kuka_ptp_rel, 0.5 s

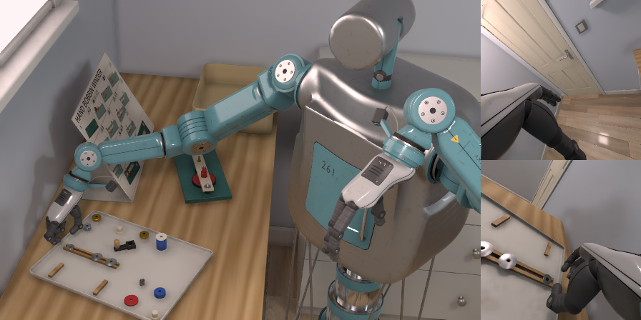R joints 38 36 1 46 53 -57 -42, 556 -516 34, 0 0 -100, 99 16 0, 16, tips 17 25 106, 17 69 108, 6 44 74. L joints 107 56 -52 116 84 -111 54, 426 266 504, 0 0 -100, -100 0 0, 96, tips 15 12 123, 21 -106 124, 4 -106 125. Torso joints 343. Base. Camera 1133 766 1188, -56 -62 -55, -76 65 5

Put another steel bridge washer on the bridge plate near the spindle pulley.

R: PTP_REL {A1 -1.49, A2 -1.59, A3 -0.09, A4 -0.24, A5 -0.42, A6 2.30, A7 -0.13}
R: GRIP(16.0)
